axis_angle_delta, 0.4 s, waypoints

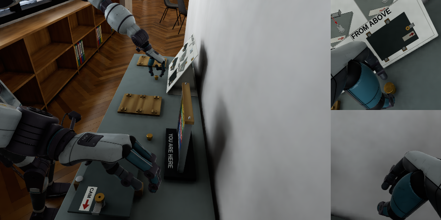R 579 -624 274, 59 -27 -76, 69 -32 65, 29, tips 21 33 153, 30 83 154, 6 83 155. L 747 358 41, -1 0 -100, -98 20 1, 21, tips 21 -29 153, 22 -87 155, 9 -54 93. Base. Camera 554 -896 663, 17 79 -58, 98 -16 7

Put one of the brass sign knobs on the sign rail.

right position: 0.0 0.0 0.1; rotation: -0.15 -0.91 0.40 0.1; gripper: 2.9; thumb: 0.0 0.0 0.0; index: 0.0 0.0 0.0
left position: 0.0 0.0 -1.2; rotation: 0.06 -0.98 0.19 0.3; gripper: 2.0; thumb: 0.0 0.0 0.0; index: 0.0 0.0 0.0; middle: 0.0 0.0 0.0
base: 0.0 0.0 0.0
